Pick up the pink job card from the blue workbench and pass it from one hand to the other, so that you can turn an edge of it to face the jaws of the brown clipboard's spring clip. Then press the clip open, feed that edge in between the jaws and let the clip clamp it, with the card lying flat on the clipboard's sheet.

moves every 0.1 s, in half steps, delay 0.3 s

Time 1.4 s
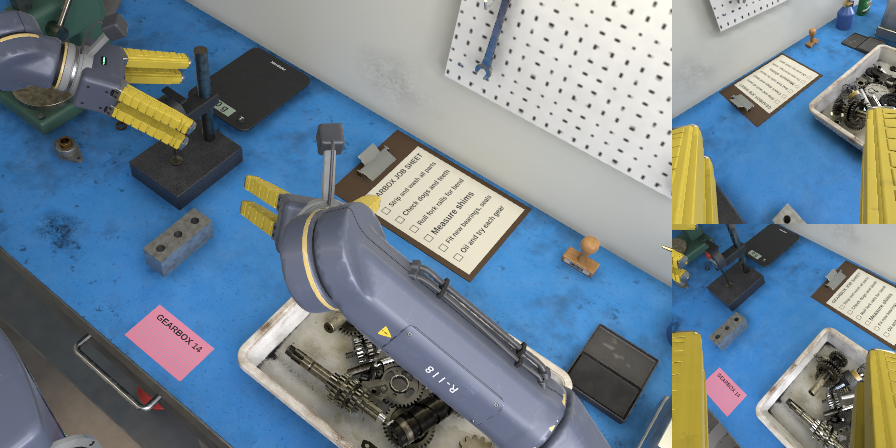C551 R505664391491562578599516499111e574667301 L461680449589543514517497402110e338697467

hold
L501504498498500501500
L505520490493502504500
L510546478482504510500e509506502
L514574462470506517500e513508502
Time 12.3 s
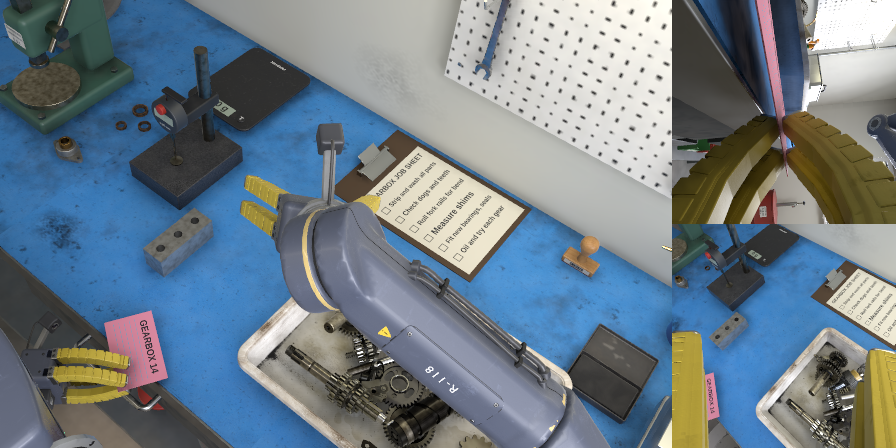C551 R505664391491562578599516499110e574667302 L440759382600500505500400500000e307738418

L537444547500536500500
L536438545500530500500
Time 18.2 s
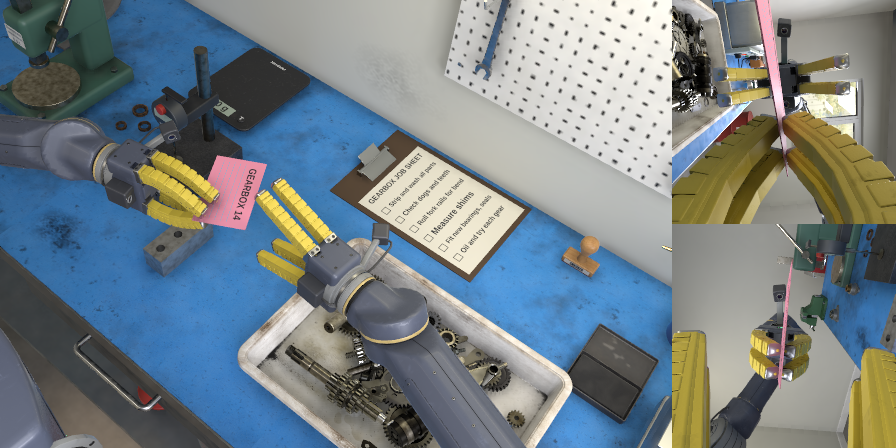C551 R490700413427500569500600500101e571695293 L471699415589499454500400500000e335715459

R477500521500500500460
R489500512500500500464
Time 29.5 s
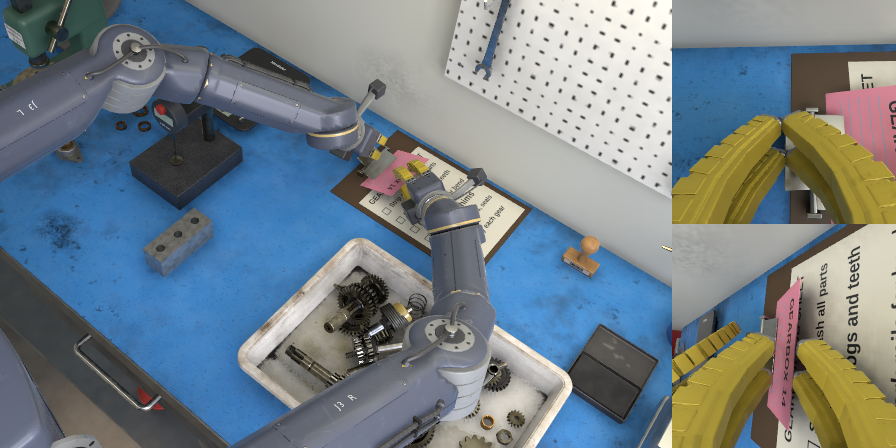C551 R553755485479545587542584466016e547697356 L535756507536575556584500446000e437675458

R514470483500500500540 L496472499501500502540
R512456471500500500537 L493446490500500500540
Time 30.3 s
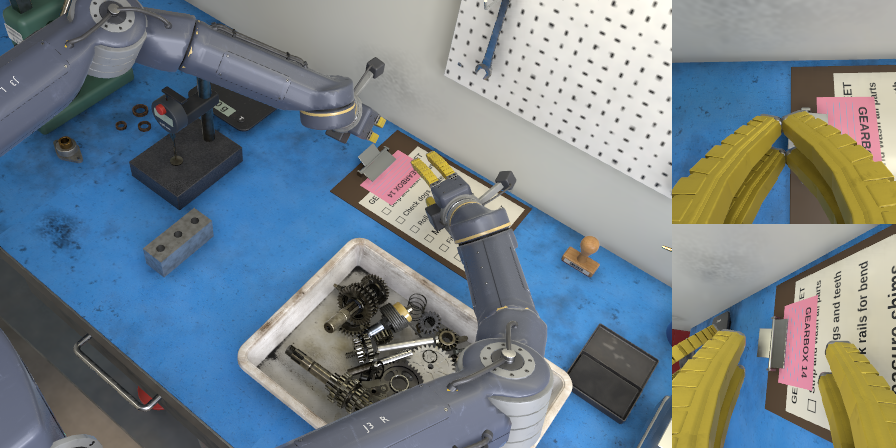C551 R561739469480545587542584466062e563681338 L531735502536575556584500446000e430658463

R502494493 L497490497498500501540
L500500500498500501539
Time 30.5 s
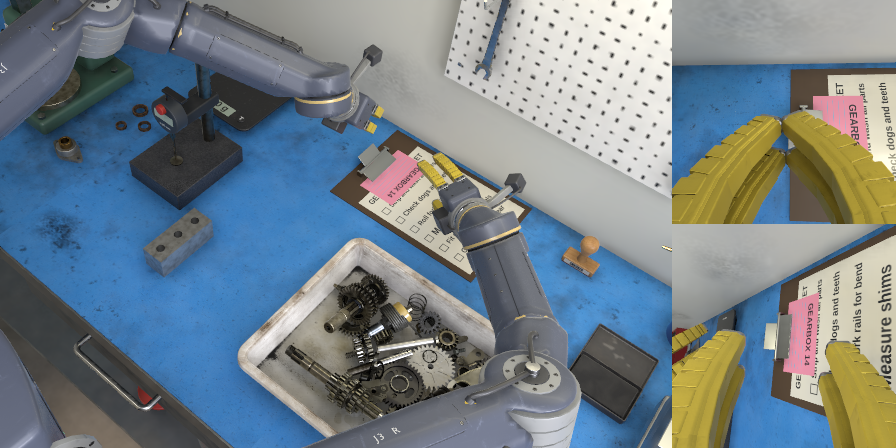C551 R562735465480545587542584466062e564679335 L530730500536575556584500446002e429654463

hold
hold
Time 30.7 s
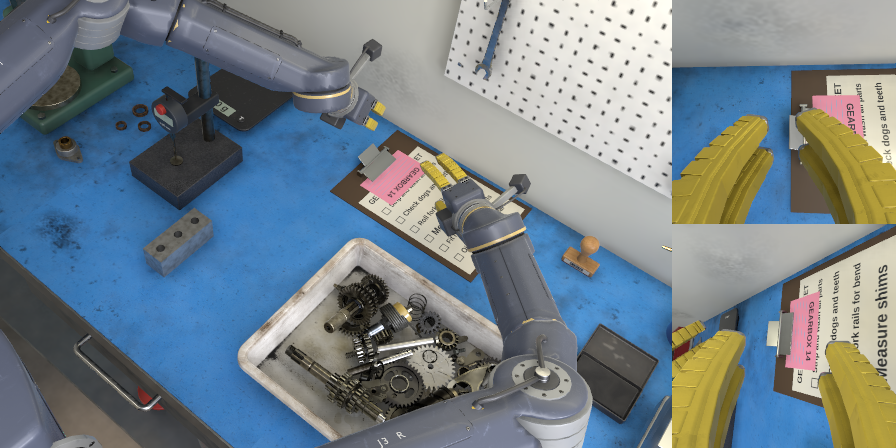C551 R563734463480545587542584466062e566676332 L529727499536575556584500446028e428651463

hold
hold
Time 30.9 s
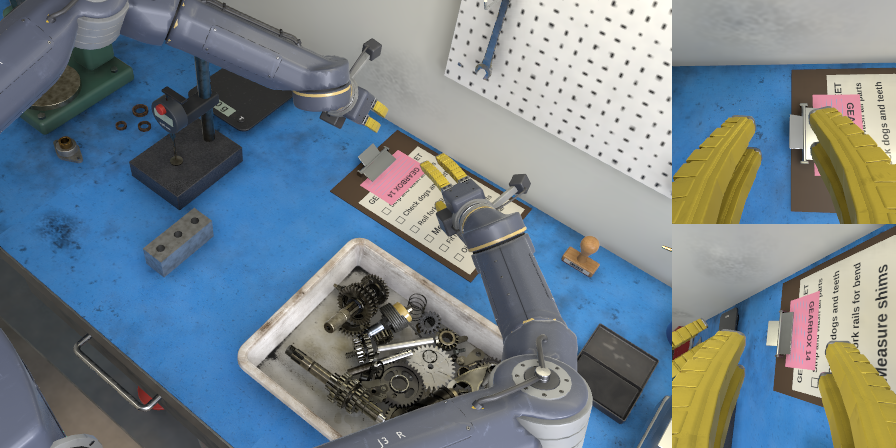C551 R563734463480545587542584466062e566676332 L529727499536575555584500446041e428651463

hold
hold
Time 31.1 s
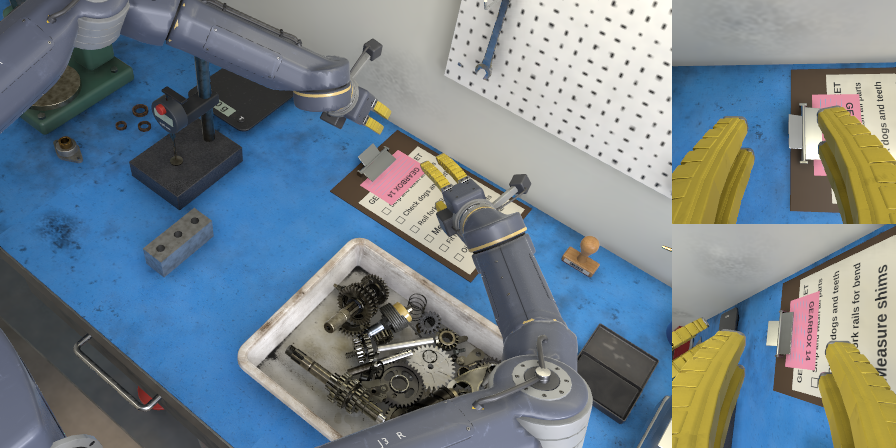C551 R563734463480545587542584466062e566676332 L529727499536575555584500446059e428651463

hold
R498498501
hold
R498498501
hold
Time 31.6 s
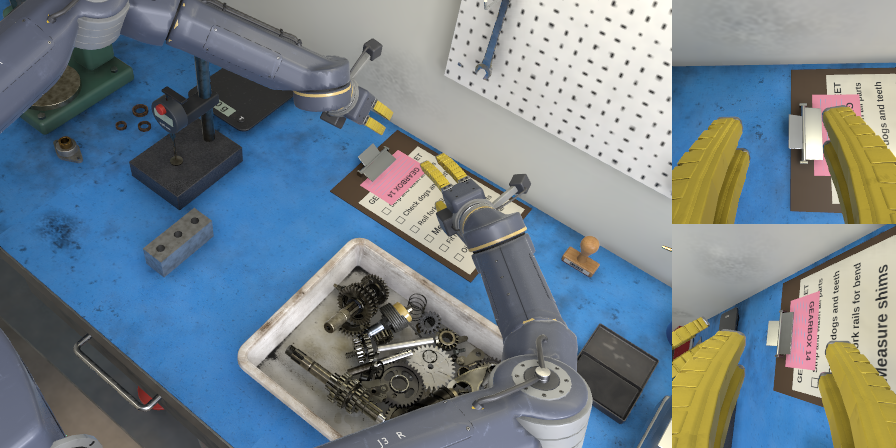C551 R563734463480545587542584466062e566676332 L529727499536575556584500446061e428651463

hold
hold
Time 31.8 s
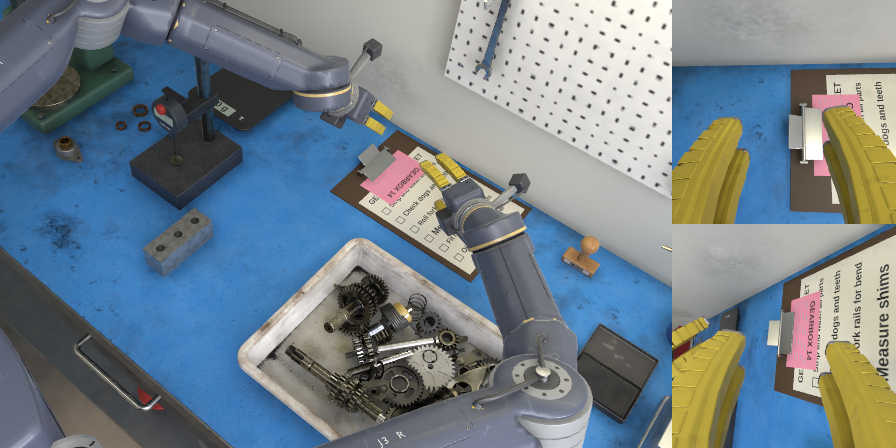C551 R562734463480545587542584466062e566676332 L529727499536575555584500446061e428651463

hold
hold
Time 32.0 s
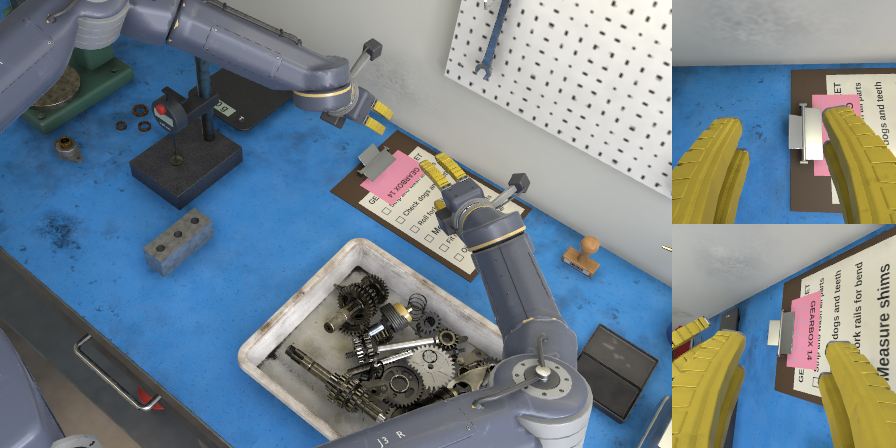C551 R562734464480545587542584466062e566676332 L530727499536575556584500446061e428651463

hold
hold
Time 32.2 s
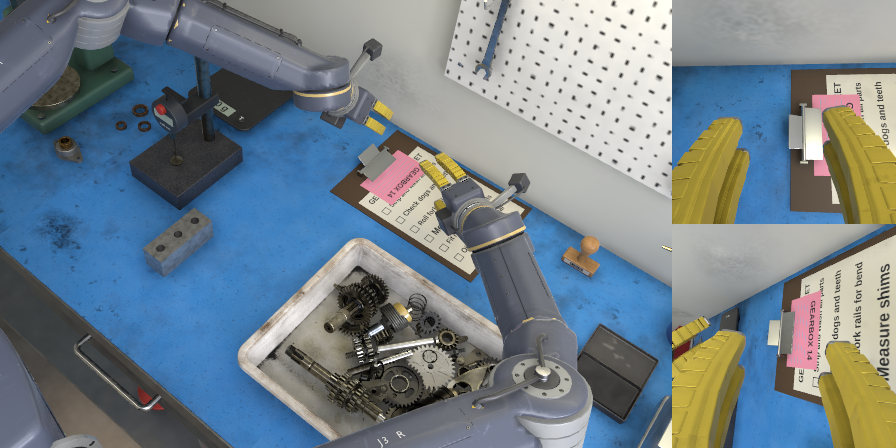C551 R562734464480545587542584466062e566676332 L529727499536575556584500446061e428651463

hold
hold
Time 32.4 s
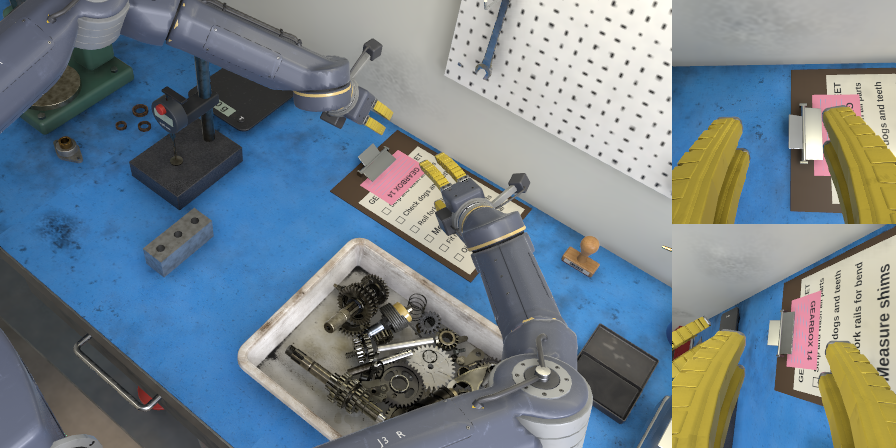C551 R562733464480545587542584466062e566676332 L529727499536575556584500446061e428651463

hold
hold
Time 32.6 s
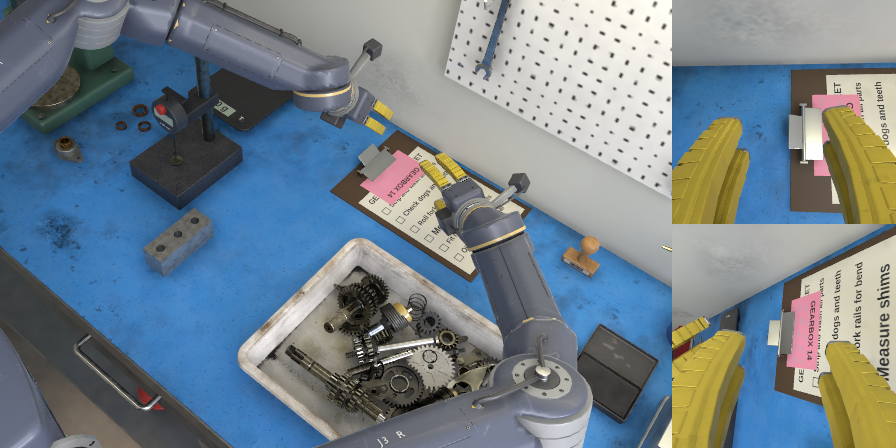C551 R562733464480545587542584466062e566676332 L529727499536575556584500446061e428651463

done
